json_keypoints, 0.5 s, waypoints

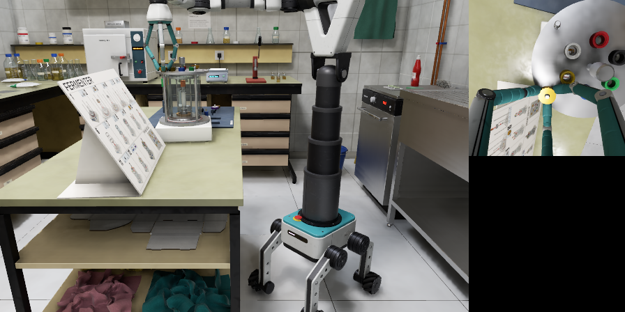R 618 -252 1081, 0 0 -100, -55 84 0, 21, tips 0 -16 199, 15 8 199, -14 9 199. Base. Camera 1223 870 1157, -61 -74 -30, -77 64 0
{"arm": {"points": [618.2, -252.5, 1201.3, 628.9, -269.4, 1081.2, 606.7, -235.2, 1081.3], "thumb": [0.0, -16.4, 198.6], "index": [15.3, 8.1, 198.6], "middle": [-14.0, 8.9, 198.8]}, "base": [0.0, 0.0, 0.000]}

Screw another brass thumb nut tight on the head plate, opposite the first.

{"arm": {"points": [617.8, -253.6, 1202.6, 625.6, -272.3, 1082.5, 609.9, -233.9, 1082.7], "thumb": [0.0, 9.2, 189.0], "index": [-18.6, -8.7, 181.7], "middle": [16.1, -15.4, 181.8]}, "base": [0.2, 0.1, 0.000]}
